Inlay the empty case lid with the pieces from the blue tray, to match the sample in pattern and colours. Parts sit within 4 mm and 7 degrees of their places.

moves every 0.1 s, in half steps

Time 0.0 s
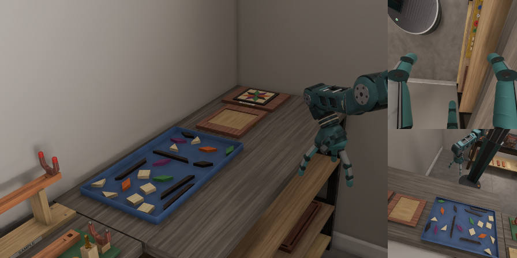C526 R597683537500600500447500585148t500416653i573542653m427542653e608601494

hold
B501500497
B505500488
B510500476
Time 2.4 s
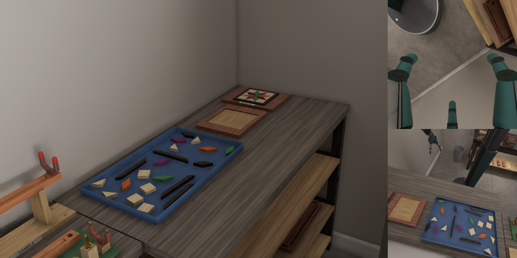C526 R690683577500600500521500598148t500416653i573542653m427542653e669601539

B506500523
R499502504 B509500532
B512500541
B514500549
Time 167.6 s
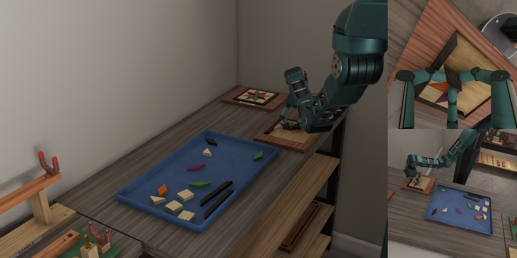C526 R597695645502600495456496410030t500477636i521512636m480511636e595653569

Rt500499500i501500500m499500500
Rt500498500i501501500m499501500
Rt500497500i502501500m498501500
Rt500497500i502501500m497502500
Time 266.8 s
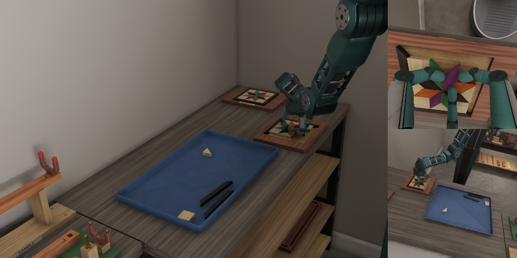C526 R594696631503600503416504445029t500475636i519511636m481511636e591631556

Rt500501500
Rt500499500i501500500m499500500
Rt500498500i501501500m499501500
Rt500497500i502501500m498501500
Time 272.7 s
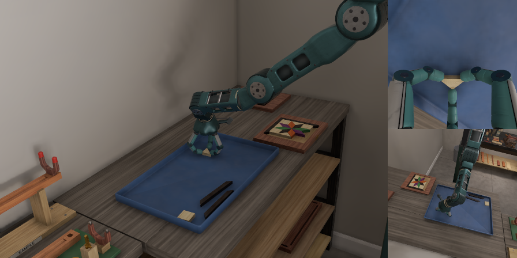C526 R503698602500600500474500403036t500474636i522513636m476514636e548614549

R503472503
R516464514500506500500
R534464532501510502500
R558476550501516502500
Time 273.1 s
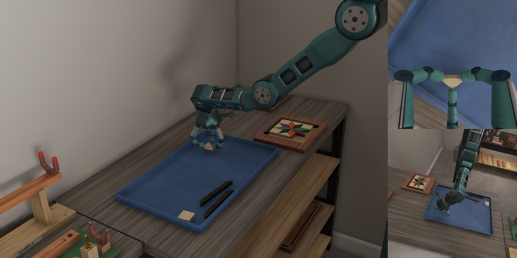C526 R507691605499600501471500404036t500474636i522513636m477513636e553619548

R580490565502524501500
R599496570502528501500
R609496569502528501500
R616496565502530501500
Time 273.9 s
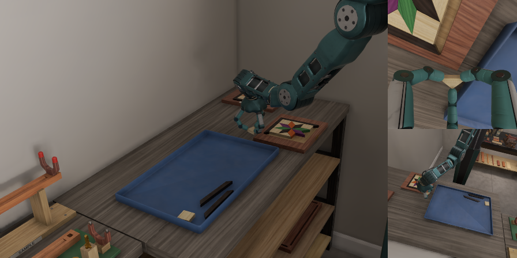C526 R552690630498600503435500424036t500474636i522513636m477513636e575625557

R629502524499530498500
R629502516499530498500
R628502506499530498500
R620504498499528498500
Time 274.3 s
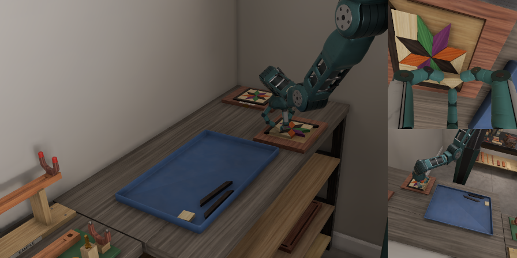C526 R580690633499600502420500440036t500474636i522513636m477513636e586628558

R606504493498526499500
R587504490498522499500
R568506489498516499500
R545510490499510498500
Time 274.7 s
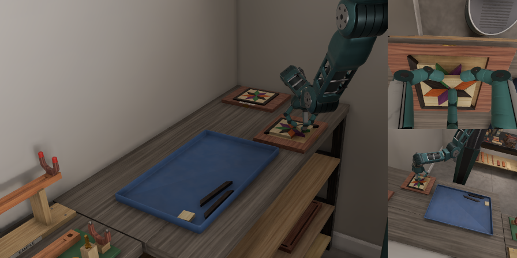C526 R599691631499600501411500454036t500474636i522513636m477513636e594630557

R525512493499506498500
R510508497
hold
hold
hold
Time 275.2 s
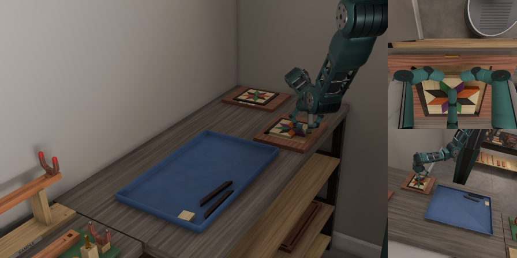C526 R603693630500600500410500456036t500474636i522513636m477513636e595630557

hold
R500500500
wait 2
R501502502503496503500
R501504504504494507500
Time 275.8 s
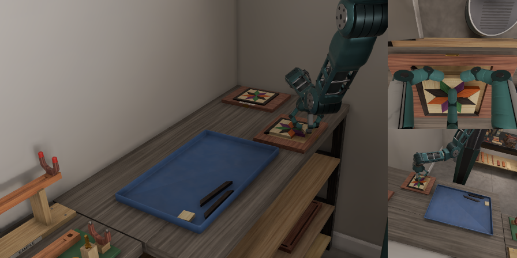C526 R603693631499600501410500455036t500474636i522513636m477513636e595631557

R502506501
R502506499501500504500
R499508498501500502500
R500508500
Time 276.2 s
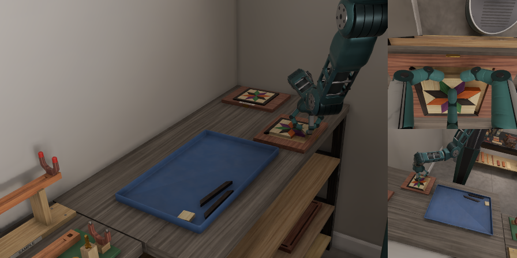C526 R603695631496600503411498454036t500474636i522513636m477513636e596631556

R499508502
R497506503
R497502503
hold
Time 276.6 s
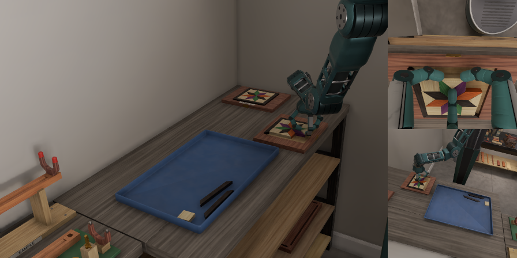C526 R602696631496600502411498454036t500474636i522513636m477513636e596631556

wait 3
Rm502499499
Rt500499500i501501500m500500499
Rt500497500i503502500m498501500
Ri504502500
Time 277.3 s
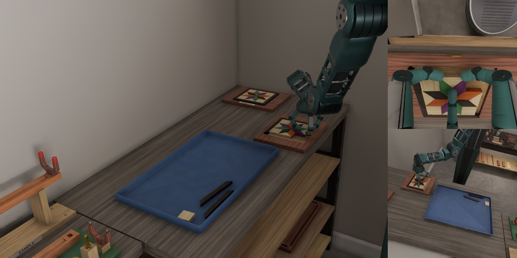C526 R602696631496600503411498454039t500472636i523514636m476514636e596631556

Rm498501500
Rt500499500
R500498500
R500494500
R500488500
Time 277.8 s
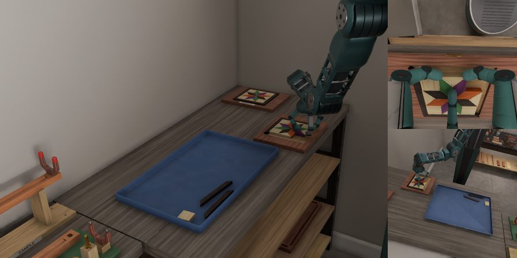C526 R602695631496600503411498454042t500471636i526515636m475515636e596631556

R499482498
R499476498
R500474500
R500478500
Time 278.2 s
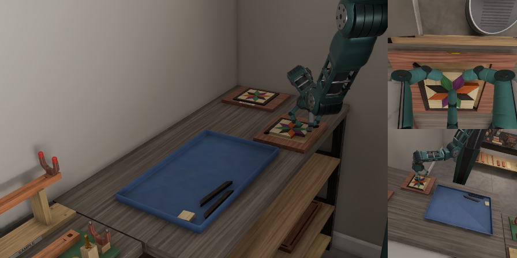C526 R602691631496600503411498454042t500471636i526515636m475515636e596631556

hold
hold
hold
Rt500503502i499500503m500500503
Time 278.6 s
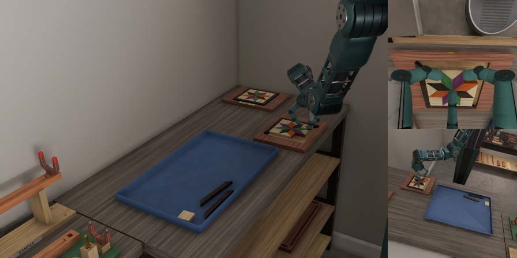C526 R602689631496600502411498454042t500471636i526515636m475515636e596631556

Rt500516508i497498511m502499511
Rt500535510i493496520m507496520
Rt500549502i493496521m508496521
Rt500550490i491495514m508495514
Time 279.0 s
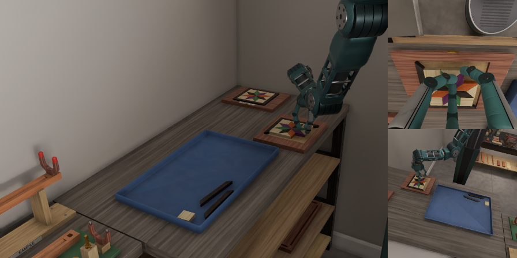C526 R602689631496600503411498454026t500511647i523513659m477513659e596631556

Rt500532488m507496505
Rt500513493
Rt500500499i495497498m504498498
Rt500494504i490494490m507496491
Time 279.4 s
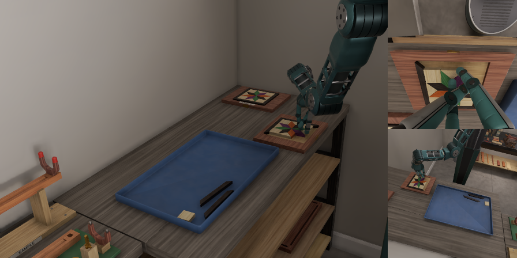C526 R602689631496600503411498454030t500533637i516509662m483510661e596631556

Rt500479513i496498475m504497475
Rt500474513i503502459m498501459
Rt500478510i509505464m493504464
Rt500478510
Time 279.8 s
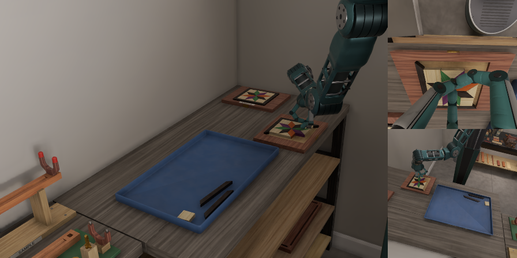C526 R602689631496600503411498454014t500511648i515508622m485509621e596631556

Rt500484508i502501485m501499485
Rt500493502i502501494m498501494
hold
R492498500
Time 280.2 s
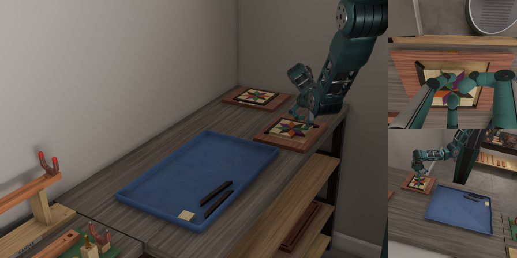C526 R602689631496600502411498454009t500500652i517510613m483510612e596631556

R480496502502498499500
R461494503504494501500
R442492502505490503500
R425492498507488502500
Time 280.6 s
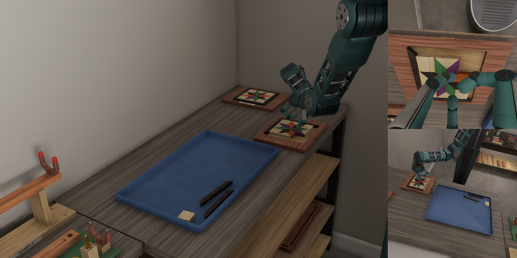C526 R593688632495600505414498449010t500500652i517510613m483510612e593631555

R407492493507488502500
R392492485507486504500
R381492477508484506500
R377492470508482506500
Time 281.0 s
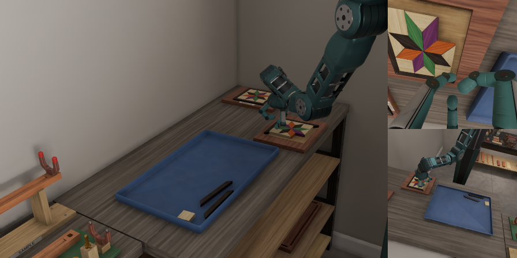C526 R569686628491599511420499440010t500500652i517510613m483510612e586632551

R378492464506480507500
R382494456506480507500
R386494449504482507500
R388494440504482507500
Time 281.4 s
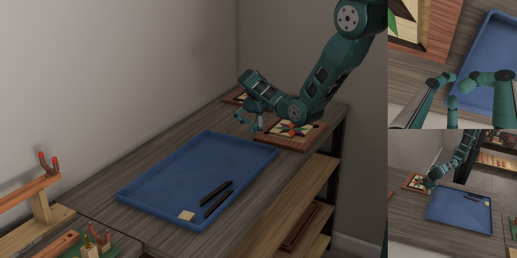C526 R547685620487598513428499431010t500500652i517510613m483510612e578633546

R390494435504482507500
R397498427504482507500
R401498422504482507500
R405498414502480508500
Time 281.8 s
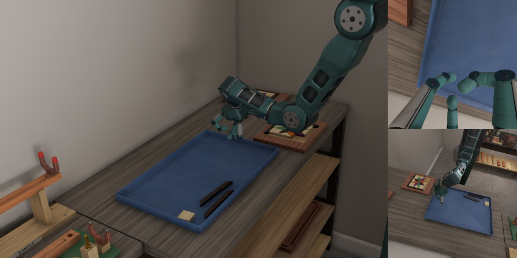C526 R524684605480597514437499422010t500500652i517510613m483510612e572634538

R411498411502480508500
R418498407500482508500
R423500401500482506500
R429500395500480506500
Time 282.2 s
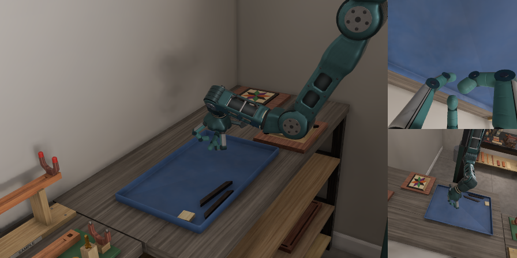C526 R504683582473596512451497413010t500500652i517510613m483510612e569635530

R434502390500480506500
R442502388500480506500
R449502384500480506500
R458504381499480504500
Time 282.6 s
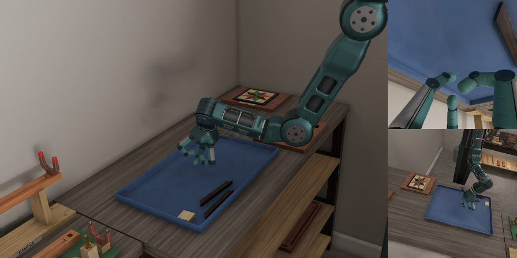C526 R493684561468594509462496408010t500500652i517510613m483510612e567636521

R466506379499480504500
R472506377497480505500
R480506377497480505500
R488508377497480505500
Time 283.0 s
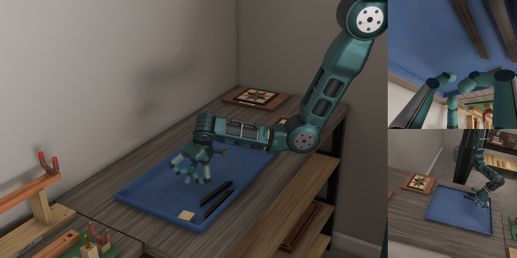C526 R486685531464593503478495403010t500500652i517510613m483510612e568637513

R498508374499480502500
R504508381499480502500
R510510393499482502500
R515510411498486501500
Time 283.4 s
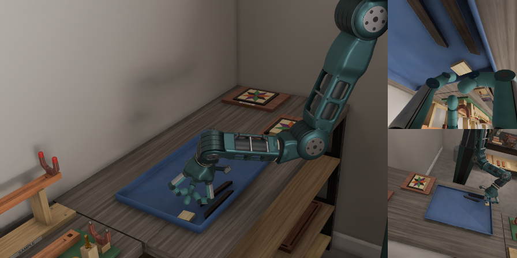C526 R487687507462593498491494401010t500500652i517510613m483510612e571638506

R516510429498488501500
R514510446498490501500
R511508464498492499500
R507504479
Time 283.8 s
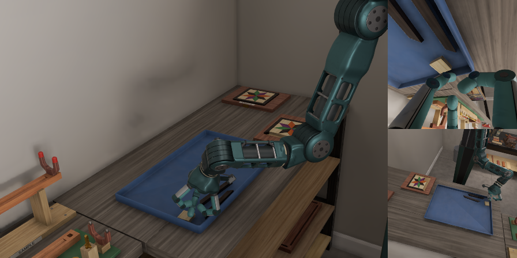C526 R490689497463593495498493400010t500500652i517510613m483510612e573639503

hold
R500500500500500500500
hold
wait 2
R501512502
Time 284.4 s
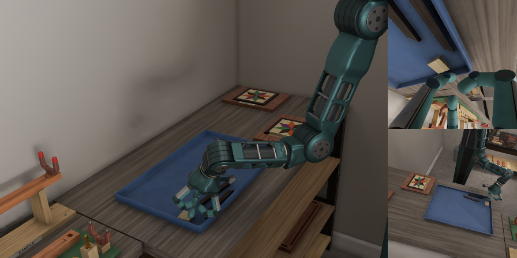C526 R490689496463593495498493400010t500500652i517510613m483510612e573639503

R501524502
R501528502
R500526500
R500520500
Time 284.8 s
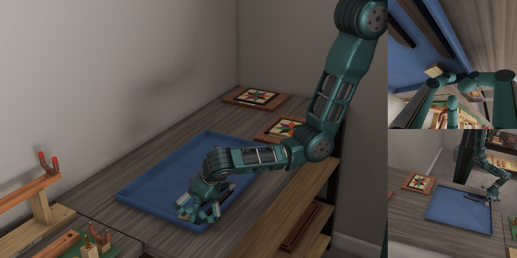C526 R490695496463593495498493400010t500500652i517510613m483510612e574639503

R498512501
R494504508
R489500513
R482500524
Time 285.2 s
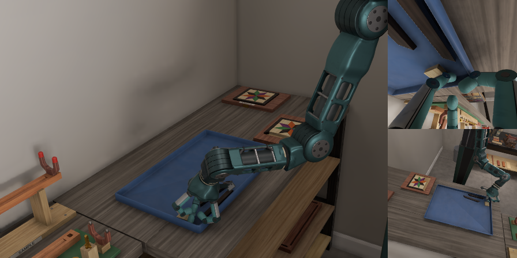C526 R489695498463593494498493400011t500500652i518510613m483510612e573638503

R474502532
R469504538
R470506540
R472504535
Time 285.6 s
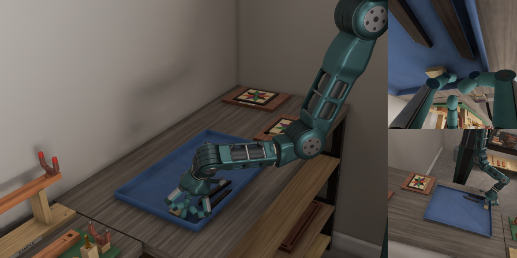C526 R483696504463593494498493400010t500501652i517510612m483510612e569637504

R478500527
R485500519
R489500513t500498502
hold
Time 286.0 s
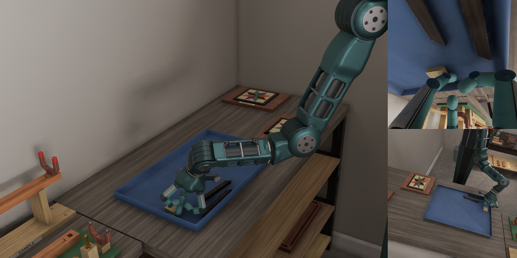C526 R480696509463593495498493400011t500501652i517510612m483510612e566636506

hold
hold
Rt500497501
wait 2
R500498500
R502494499t500497502
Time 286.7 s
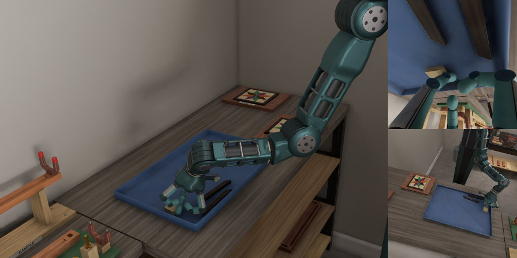C526 R480696509463593495498493400010t500500652i517510612m483510612e566636506

R499484498t500498501
R499472498500498500500t500501500
R493468498504486499500t500502499
R484472496507470496500
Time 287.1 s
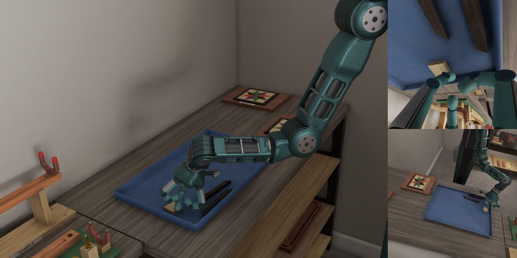C526 R479691509463593494502494400010t500499653i517510612m483510612e566636506

R476482494512452492500
R470492496518440491500
R469500502522436490500
R472500506523440492500
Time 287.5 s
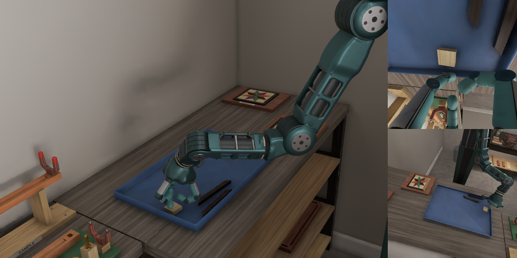C526 R474689508473596493541505409010t500500653i517510612m483510612e562634506

R477500508521448494500
R482502509519460495500
R488502510515472496500
R491500507510482497500
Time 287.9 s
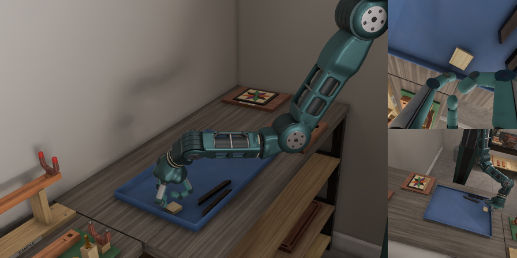C526 R470689510479598499567514427010t500500653i517510612m483510612e559633506

hold
R498500501502498501500
hold
hold
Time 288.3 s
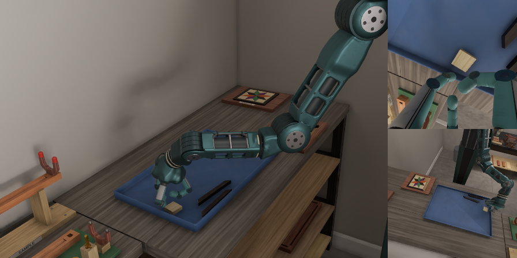C526 R469689510479598500570515430010t500500653i517510612m483510612e559633506

hold
R498500507
R496500514
R495500512
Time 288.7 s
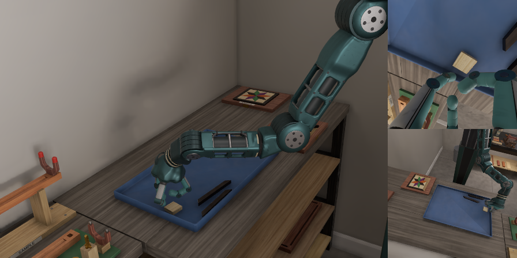C526 R469689512479598500570515430010t500500653i517510612m483510612e559633507

hold
hold
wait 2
R507500490499498475500
R511498480498498457500
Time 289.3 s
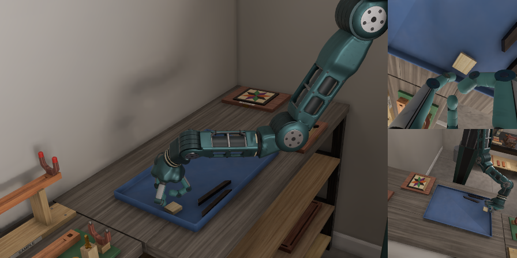C526 R470689512485599500571511430010t500500653i517510613m483510612e556631507

R506496484499498467500
hold
R502500499
R502496499500500500500
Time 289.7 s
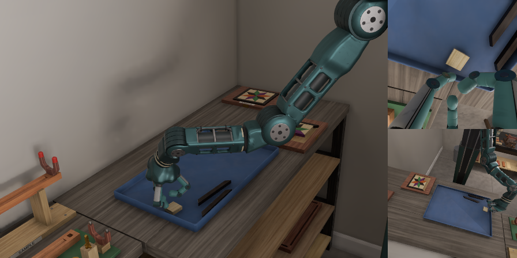C526 R471689509500600500572500431010t500500653i517510612m483510612e549626505

hold
hold
hold
hold
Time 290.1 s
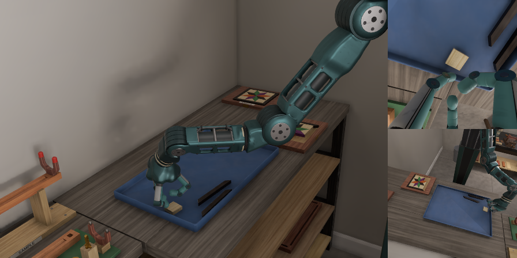C526 R471689509500600500572500431010t500500653i517510612m483510612e549626505

hold
R501512502
R500524500
R500528500
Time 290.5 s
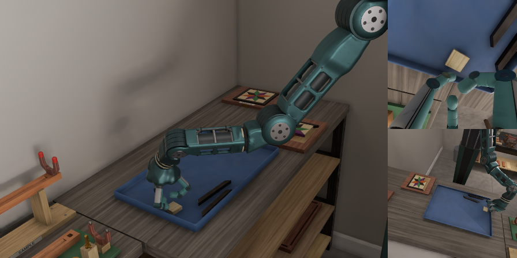C526 R471691510500600500572500431010t500500653i517510612m483510612e549626505

R498526499
R500520500
R501510502
R504504507
